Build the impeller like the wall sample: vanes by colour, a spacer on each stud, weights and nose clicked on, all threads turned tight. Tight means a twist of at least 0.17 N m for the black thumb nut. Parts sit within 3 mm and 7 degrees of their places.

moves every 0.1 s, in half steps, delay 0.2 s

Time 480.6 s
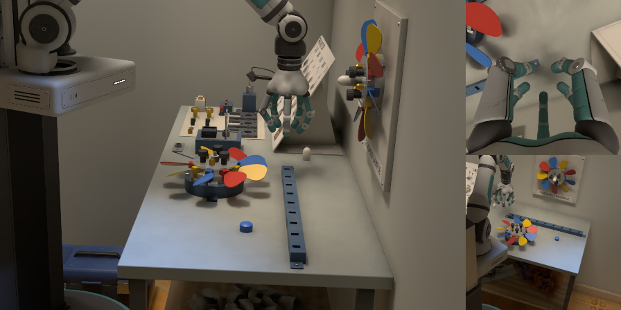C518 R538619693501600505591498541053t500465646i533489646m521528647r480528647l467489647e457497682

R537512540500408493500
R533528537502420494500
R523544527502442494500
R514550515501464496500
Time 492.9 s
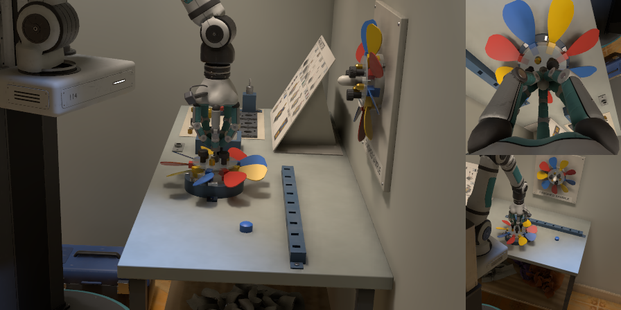C518 R492619655500600500499500600016t500485646i514496647m509513646r490513647l485495646e429478668

R498510499
R498506499
hold
hold
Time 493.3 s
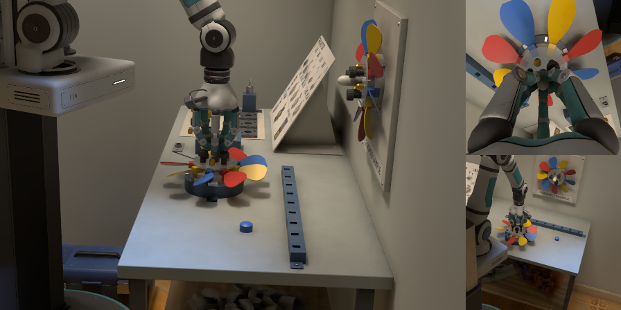C518 R492621655500600500499500600016t500485646i514496647m509513646r490513646l485495646e431478668

Rt500506497i489503494m494491495r507491494l510504495
R498500499t500501500i499500500m499499500r501499500l501500500
Rt500499500i501500500m500501500r500501500l499500500
hold
Rt500499499i501500500m500500499r499500499l499499500
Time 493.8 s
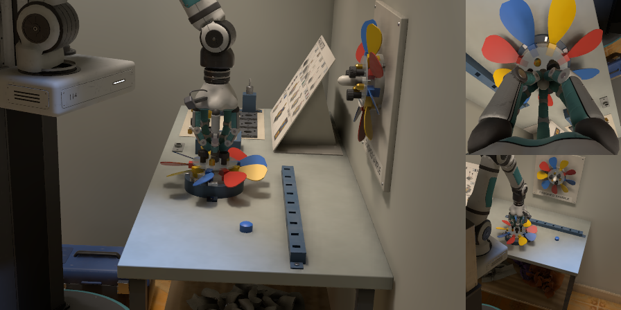C518 R492621655500600500499500600019t500484647i515495647m510514647r489515647l484495647e431478668

Ri501499500m500500499r499501499l499499500
Rt500495500i505498500m502503499r497503500l495497500
Ri509497500m503504499r497504500l493497500
Rt500496501i509497501m503504500r497505501l493496501
Ri509497501m502502501r497505501l493496502
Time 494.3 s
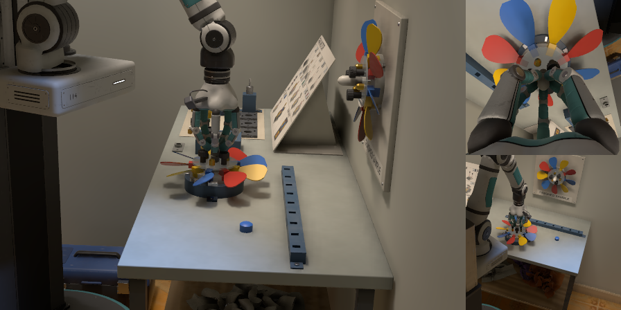C518 R492621655500600500499500600025t500480646i517495645m512516646r488516646l482495645e431478668

Rt500499500r497505501l493496502
Ri507497502l493497502
R497500500i505498502l494497503
R497498500r498504502l495498503
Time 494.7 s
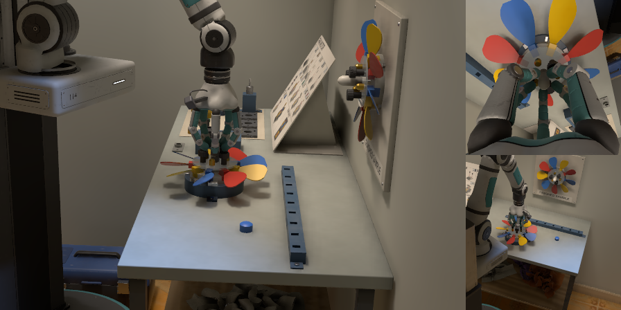C518 R492621655500600500499500600030t500478646i523493645m514519647r486519645l478492645e431478668

R497492500i503499502
R497482500i502499502r499502502
R497474500i497501500r502498500l501501500
R497470500i496502499r502496499l504502499
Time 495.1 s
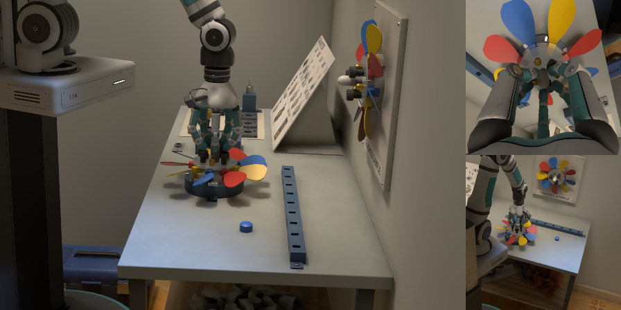C518 R492619655500600500499500600033t500478646i526491648m514519647r484522647l474491648e429478668

R497474500i496502499r502496499l505502499
hold
hold
R498498499i499500500
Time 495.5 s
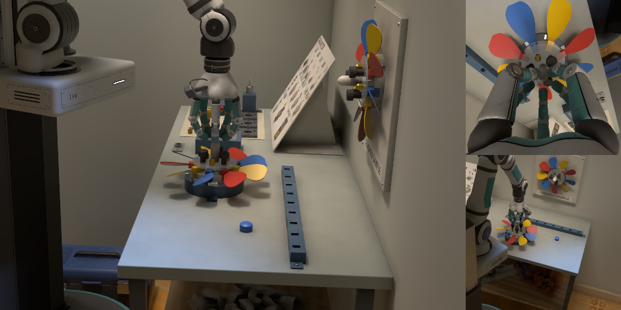C518 R492615655500600500499500600030t500478646i522493647m514519647r486519647l478492647e426476669

hold
Rt500503500i497501500m498497500r502498500l503501500
Rt500504500i495501500m497496500r503496500l505502500
Rt500504500i495502500m496495500r503496500l505502500
Rt500504501i495502500m496495500r503496500l506502500
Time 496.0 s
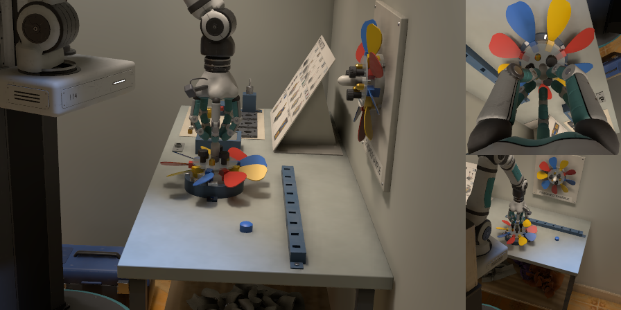C518 R492615655500600500499500600023t500481646i519494647m512516647r488516647l482494647e426476669

Rt500504501i495502500m496495500r503496500l506502500
Rt500505500i494502500m496495500r504495500l506502500
Rt500506499i494502499m496495499r504495499l506502499
Rt500506499i494502499m496494499r504495499l506502499
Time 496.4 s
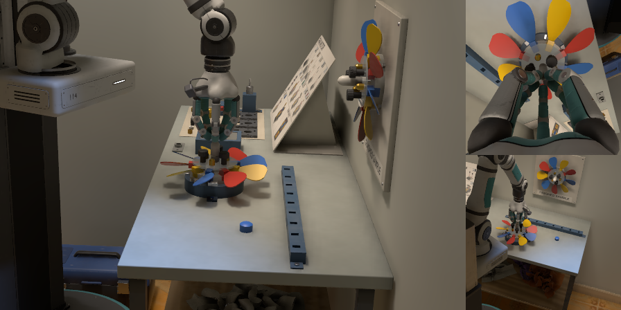C518 R492615655500600500499500600011t500486647i513496647m507510648r492511647l488496647e426476669

Rt500506500i494502500m496494501r504495500l507502501
Rt500506499i493502500m495493501r504495499l508502501
Rt500507499i492502501r505493501
Rt500507497i491503495m493490496r505492495l511503496
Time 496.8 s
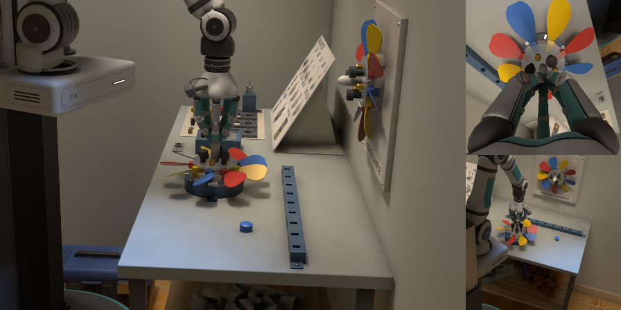C518 R492615655500600500499500600006t500489648i511497649m506509651r493510649l490497650e426476669

R497502498t500508496i490503493m492489494r506491493l512504495
R497508498t500508495i489504494r507491493
R498516499r507491495
R497522500i490504496m492490494r508491495l511504495
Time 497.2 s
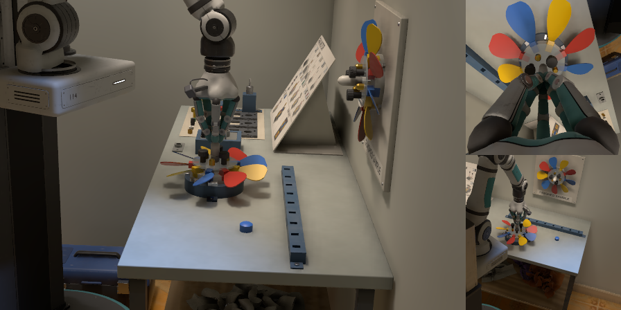C518 R492615655500600500499500600004t500490649i510497650m505507651r493509650l492498651e426476669

R496530499
R496534499i491504495l510505495
R496536499t500507496m491490494r507491495
Ri492504495
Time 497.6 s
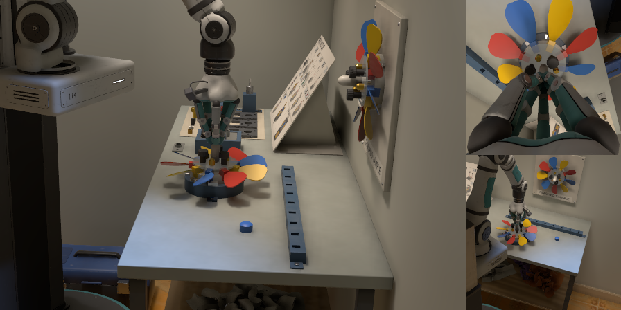C518 R493616655501600500499500600004t500489649i509496651m505507651r494509650l493497651e428477668

Rr506491495
Rt500507496m490491493l509506495
Ri492505495
R495526496t500505496i494504496m492493495r505493495l507505496
R495506496t500495498i504500498m499502499r498502497l496501499
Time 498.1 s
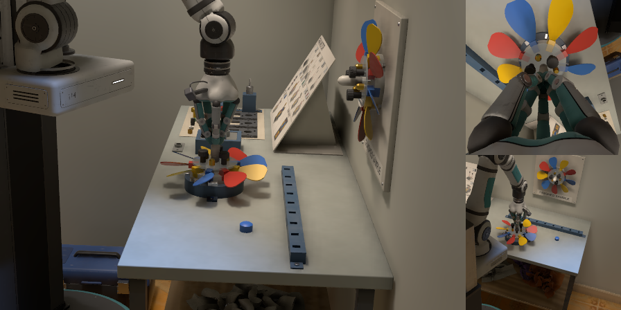C518 R493616655501600500499500600004t500489648i510496650m505507651r494508650l492497651e428477668

R494486498t500483499i518496498m509514498r490513497l482496498
R497470498t500479499i522494497m513520496r488517497l473493498
R493448500l479494497
R483428503m508511498
